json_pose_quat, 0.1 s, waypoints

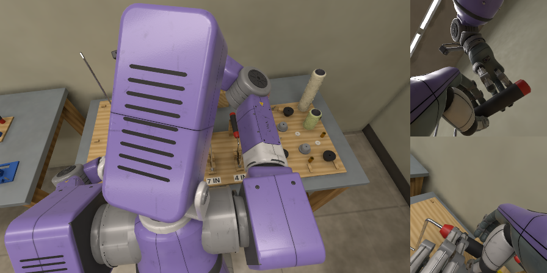R 568 82 384, -1 2 -100, 95 31 0, 41, tips 15 18 124, 23 74 125, 6 74 126, -10 40 66. L 550 120 373, 94 31 15, 14 5 -99, 19, tips 15 -28 124, 25 -62 125, 7 -63 125, -10 -43 56. Base. Camera -21 -78 861, 55 -1 -84, -10 -99 -6
{"right": {"position": [0.568, 0.082, 0.384], "rotation": [0.008, -0.588, -0.809, -0.006], "gripper": 0.041, "thumb": [0.015, 0.018, 0.124], "index": [0.023, 0.074, 0.125], "middle": [0.006, 0.074, 0.126], "ring": [-0.010, 0.040, 0.066]}, "left": {"position": [0.550, 0.120, 0.373], "rotation": [0.614, -0.528, 0.382, -0.445], "gripper": 0.019, "thumb": [0.015, -0.028, 0.124], "index": [0.025, -0.062, 0.125], "middle": [0.007, -0.063, 0.125], "ring": [-0.010, -0.043, 0.056]}, "base": [0.000, 0.000, 0.000]}

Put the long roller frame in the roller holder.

{"right": {"position": [0.568, 0.082, 0.378], "gripper": 0.033, "thumb": [0.015, 0.022, 0.124], "index": [0.023, 0.069, 0.125], "middle": [0.006, 0.068, 0.126]}, "left": {"gripper": 0.005, "thumb": [0.020, -0.059, 0.112], "index": [0.022, -0.048, 0.120], "middle": [0.005, -0.049, 0.118], "ring": [-0.010, -0.042, 0.057]}}
